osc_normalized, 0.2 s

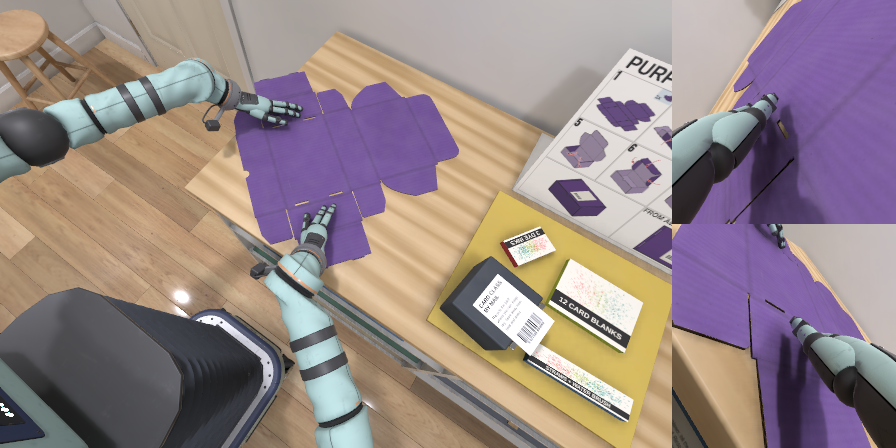R 488 -142 781, 11 3 -99, 96 28 11, 25, tips 46 87 62, 22 120 83, 3 130 84. L 675 141 780, 8 -7 -99, -76 64 -11, 26, tips 46 -87 63, 22 -121 81, 3 -131 83. Base. Camera 328 -293 1440, 32 20 -93, 56 -83 1

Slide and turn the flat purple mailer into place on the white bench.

[-0.007, -0.001, -0.017, 0.000, 0.000, 0.000, 0.42, 0.000, 0.000, 0.000, 0.005, 0.002, 0.005, 0.000, 0.000, 0.000, -0.008, 0.002, -0.021, 0.000, 0.000, 0.000, 0.39, 0.000, 0.000, 0.000, 0.000, 0.000, 0.000, 0.000, 0.000, 0.000, 0.000, 0.000, 0.000]
